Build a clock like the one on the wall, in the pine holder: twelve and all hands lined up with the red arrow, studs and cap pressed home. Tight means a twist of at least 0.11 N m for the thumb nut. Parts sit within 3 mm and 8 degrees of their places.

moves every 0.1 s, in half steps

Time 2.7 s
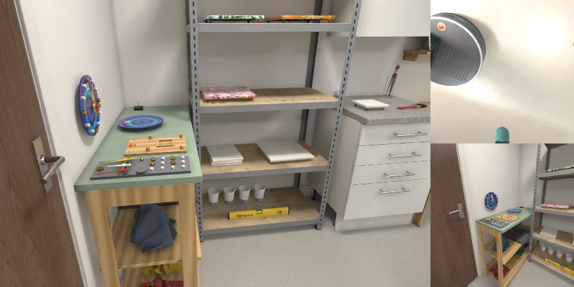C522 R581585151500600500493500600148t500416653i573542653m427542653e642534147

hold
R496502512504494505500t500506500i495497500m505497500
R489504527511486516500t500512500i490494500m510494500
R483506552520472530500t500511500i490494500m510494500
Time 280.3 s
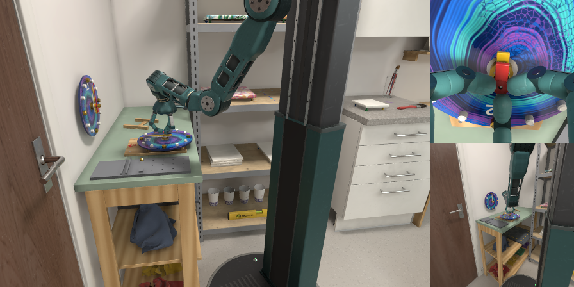C522 R447601532491600498471496404012t500484636i512507636m489506636e502554482

R500514500
hold
hold
Ri496499498
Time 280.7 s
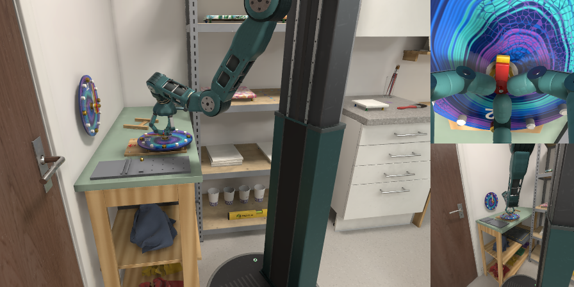C522 R447602532491600498471496404012t500484636i512507636m489506636e503554482

hold
R500502500i497499498
Rt500501500i499500500m501500500
Rt500499500i501500500m499500500
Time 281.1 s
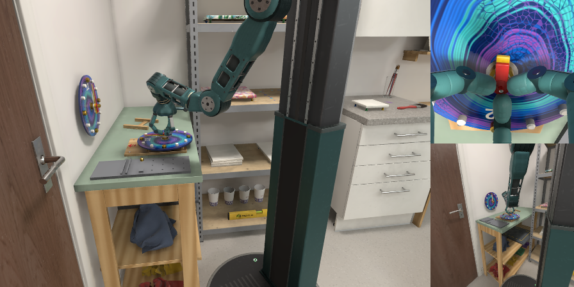C522 R447602532491600499471496404012t500484636i513507636m489506636e503554482

R500502500t500498500i501501500m499501500
Rt500497500i502501500m498501500
R500502500t500497500i503502500m497502500
R500500500t500494500i506503500m493504500
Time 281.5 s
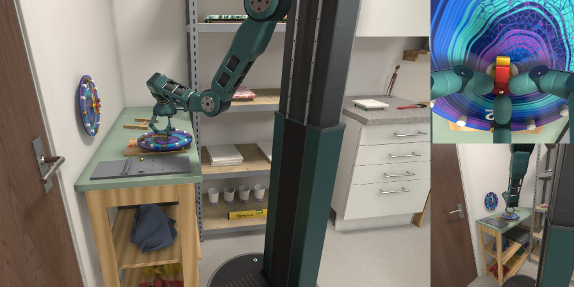C522 R447603532491600498471496404017t500481636i514508637m488507636e503554482

R500492500i506504500m490506501
R498484499m492504501
R496476492501498498500m496502500
R493470480501494498500
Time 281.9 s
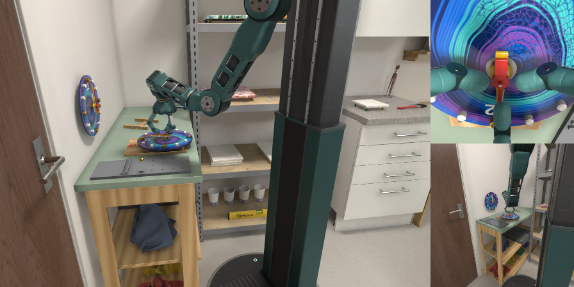C522 R446600531491600499471496404031t500476636i520512637m479512636e502554482

R484464452502484497500
R473462424501476496500
R466476403502470494500
R463496397502468494500
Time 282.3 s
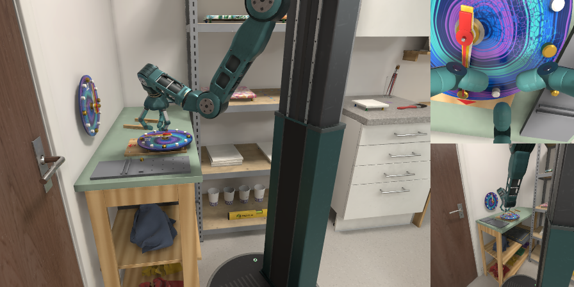C522 R441593516494600499488499401031t500476636i520512637m479512636e501555475

R465526398502468494500
R467550405502470494500
R470564417501474496500
R475566431501478496500
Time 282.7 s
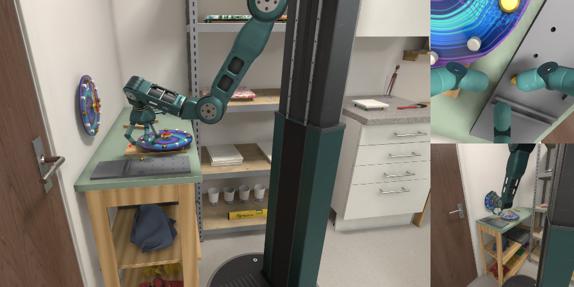C522 R434602496499600501510501401031t500476636i520512637m479512636e500556466

R484556458500486497500
R493540482
R499522494
hold
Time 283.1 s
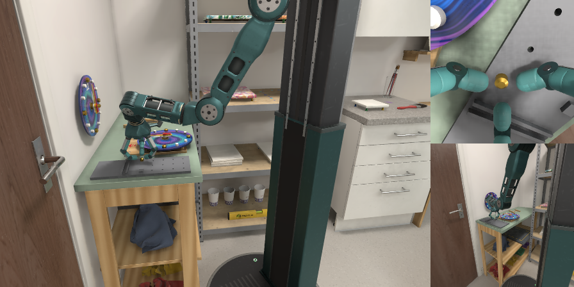C522 R432611489501600501516501401031t500476636i520512637m479512636e500556464

hold
hold
R500506503t500506500i496497500m504498500
R500514503
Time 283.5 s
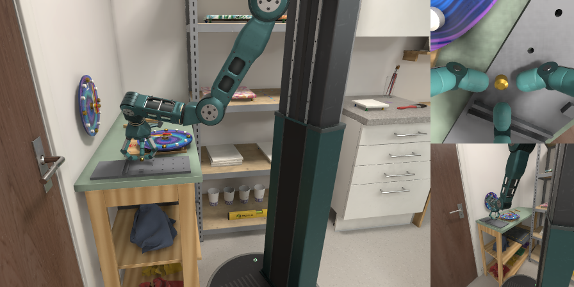C522 R432611490500600500516500401031t500476636i520512637m479512636e500556464

R500514503i496497500
R499508502t500504500i495497500m504498500
R500504500m504498500
Rt500503500i495497499m504498500
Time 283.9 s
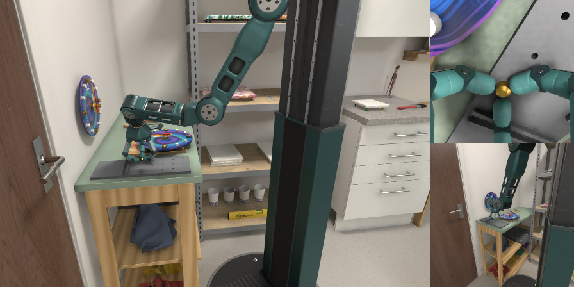C522 R432614490500600500516500401017t500484636i514508637m484509636e500556464

Rt500504500i495497499m504498500
Rt500504500i496497500m504498500
Rt500504500i498499500m504498500
R500498500t500501498i497498497m503498497
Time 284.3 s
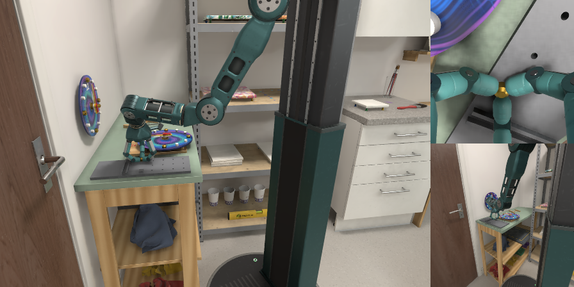C522 R432614490500600500516500401011t500487637i511506637m487507637e500556464

R500484500t500504496i493496494m507496495
R501466506500502500500t500505495i491495493m508495493
R506450532500510500500t500504497i494496496m506497496
R513442563500520500500
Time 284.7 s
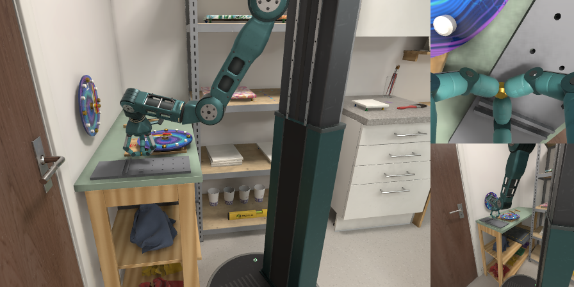C522 R432607493500600500513501401009t500487635i510506636m488507635e500556465

R520444586500530500500
R526450598500534500500
R534464604498536499500
R538476605501536498500
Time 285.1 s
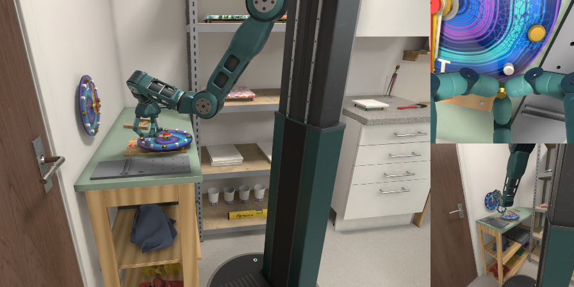C522 R438596513500600500488500401009t500487635i510506636m488507635e497553474

R546488598501536498500
R545500587501532498500
R530514556500520500500
R515520524502510501500i494496495
